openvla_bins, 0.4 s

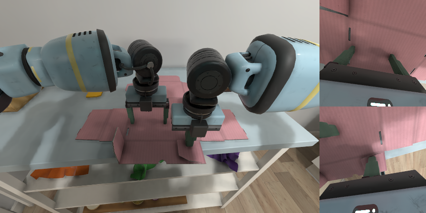R 84 98 372, 0 76 65, 100 0 0, 0. L -37 45 446, 0 77 64, 100 0 0, 99. Base. Head 0 40. Camera 334, 0 -77 -64

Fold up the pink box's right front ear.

127 129 97 116 129 128 0 128 128 128 128 128 128 232 128 128 128 128 128
